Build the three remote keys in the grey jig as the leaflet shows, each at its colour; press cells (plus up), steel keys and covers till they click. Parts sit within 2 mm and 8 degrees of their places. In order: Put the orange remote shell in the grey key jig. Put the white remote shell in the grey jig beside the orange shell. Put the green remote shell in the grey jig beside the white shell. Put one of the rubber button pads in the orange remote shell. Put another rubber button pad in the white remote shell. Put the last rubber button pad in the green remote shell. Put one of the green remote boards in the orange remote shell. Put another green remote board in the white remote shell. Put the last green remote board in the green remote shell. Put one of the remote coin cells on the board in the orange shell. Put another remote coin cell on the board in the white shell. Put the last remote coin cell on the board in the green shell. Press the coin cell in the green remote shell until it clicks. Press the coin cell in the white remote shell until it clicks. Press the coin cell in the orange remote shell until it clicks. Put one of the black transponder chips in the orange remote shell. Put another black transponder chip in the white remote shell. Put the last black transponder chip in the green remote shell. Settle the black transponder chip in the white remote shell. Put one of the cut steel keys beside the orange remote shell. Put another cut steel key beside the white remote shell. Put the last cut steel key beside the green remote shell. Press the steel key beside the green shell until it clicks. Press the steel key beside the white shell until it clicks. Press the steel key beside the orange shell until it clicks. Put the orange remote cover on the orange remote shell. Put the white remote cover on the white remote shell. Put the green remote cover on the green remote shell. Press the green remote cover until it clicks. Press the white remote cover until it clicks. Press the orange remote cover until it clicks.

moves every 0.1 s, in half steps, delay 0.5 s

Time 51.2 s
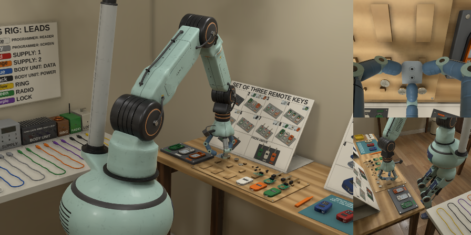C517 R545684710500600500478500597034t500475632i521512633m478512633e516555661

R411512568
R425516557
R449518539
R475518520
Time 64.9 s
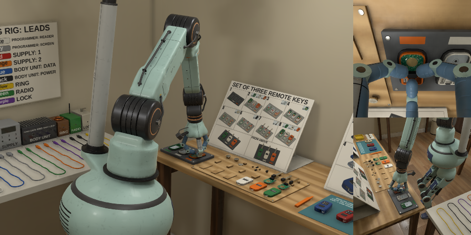C517 R522689725509599509476493597016t500485632i514508632m486508633e504557668

R572472443497500503500
R589480426495500504500
R597488419495500504500
R597492419495502504500
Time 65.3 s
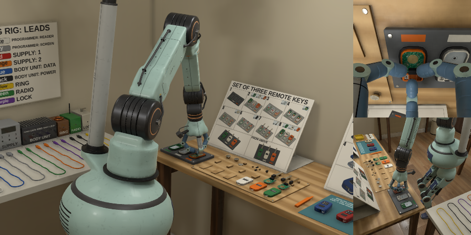C517 R523686724510599509476493597017t500483633i514508632m486508633e504556667

R598496418495502504500
R597498419495500504500
R598500418494500502500
R597502419494500502500
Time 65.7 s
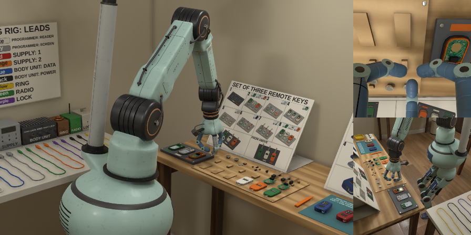C517 R539681711507599508476494597017t500483633i514508632m486508633e511550659

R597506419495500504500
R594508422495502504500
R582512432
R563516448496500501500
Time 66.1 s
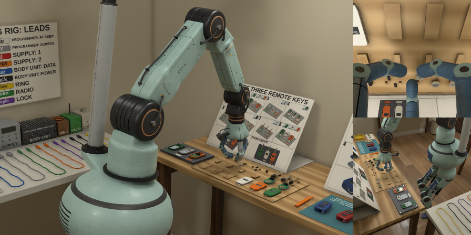C517 R557680695504600505477496597017t500483633i514508632m486508633e522549649

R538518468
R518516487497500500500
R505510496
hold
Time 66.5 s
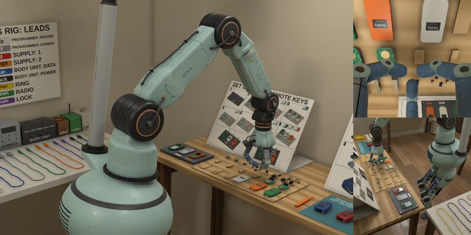C517 R580682676501600502478498598017t500483633i514508632m486508633e533553641

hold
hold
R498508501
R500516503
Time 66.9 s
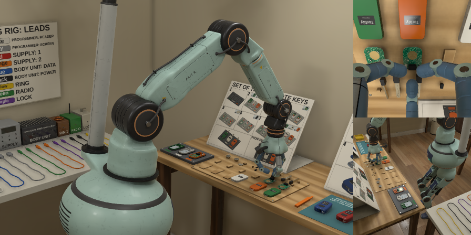C517 R588685670500600500478500597017t500483633i514508632m486508633e539557638

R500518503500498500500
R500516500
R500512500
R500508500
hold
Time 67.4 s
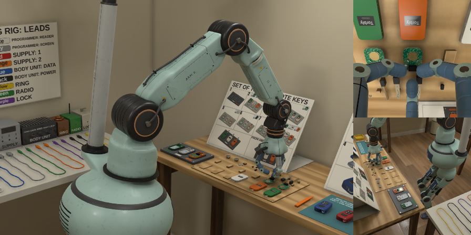C517 R588685670500600500478500598017t500483633i514508632m486508633e539558638

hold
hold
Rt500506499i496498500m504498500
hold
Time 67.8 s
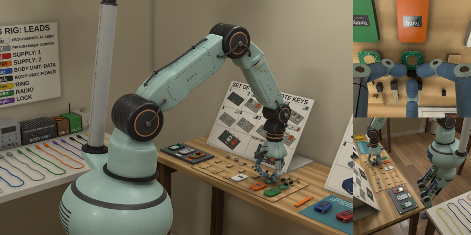C517 R587689670500600500477500597017t500483633i514508632m486508633e540560639

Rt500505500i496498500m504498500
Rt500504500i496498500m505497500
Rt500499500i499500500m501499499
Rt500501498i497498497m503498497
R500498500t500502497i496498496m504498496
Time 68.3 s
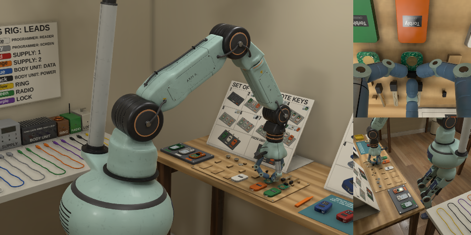C517 R587690670500600500477500597013t500486633i513507632m487507633e540560639

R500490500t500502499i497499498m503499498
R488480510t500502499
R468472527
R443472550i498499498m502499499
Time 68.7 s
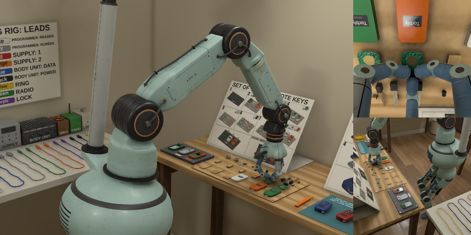C517 R587689670500600500477500597009t500488633i511506633m489506633e540560639

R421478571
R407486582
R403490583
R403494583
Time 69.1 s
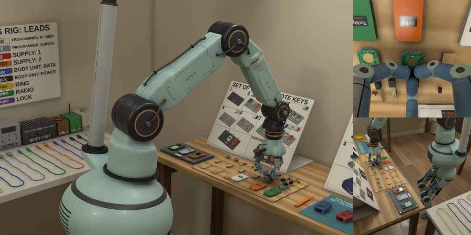C517 R586687671500600500477500597008t500488632i511506632m489506632e539559639

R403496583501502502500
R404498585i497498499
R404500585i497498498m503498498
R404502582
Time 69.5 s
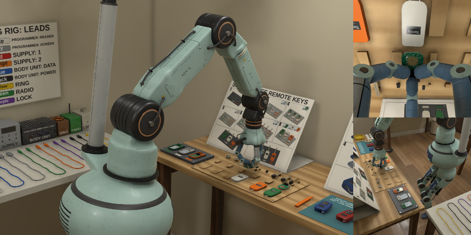C517 R568682687500600500477500597009t500488632i511506632m489506633e530553646

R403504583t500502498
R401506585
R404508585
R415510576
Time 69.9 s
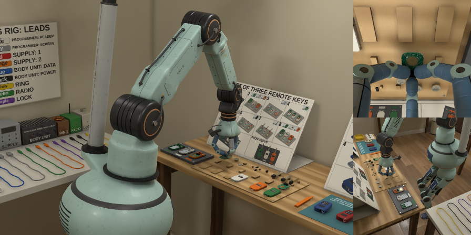C517 R547681706501600500478501598009t500488632i511506632m489506633e519553655

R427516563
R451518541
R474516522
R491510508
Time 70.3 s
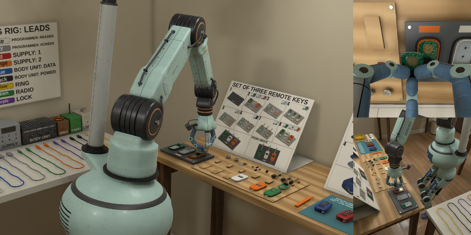C517 R526682724501600499478501598009t500488632i511506632m489506632e508556666

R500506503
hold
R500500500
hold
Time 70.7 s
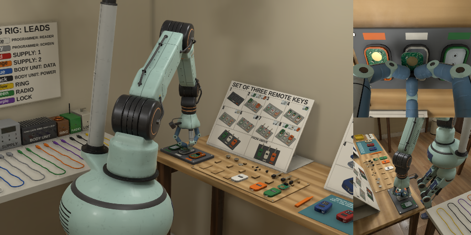C517 R513686736500600499478501598009t500488632i511506632m489506632e500563674

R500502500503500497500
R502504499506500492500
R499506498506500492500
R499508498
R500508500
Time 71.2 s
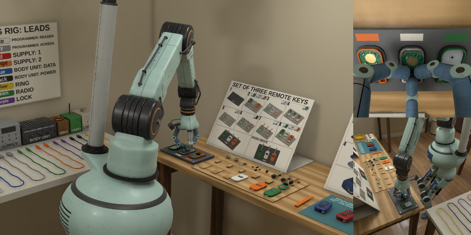C517 R512687737500600500478500598009t500488632i511506632m489506632e500564675

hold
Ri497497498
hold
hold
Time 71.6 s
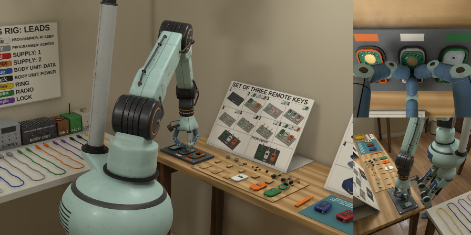C517 R512688736504600503478498597009t500488632i511506632m489506632e499563674

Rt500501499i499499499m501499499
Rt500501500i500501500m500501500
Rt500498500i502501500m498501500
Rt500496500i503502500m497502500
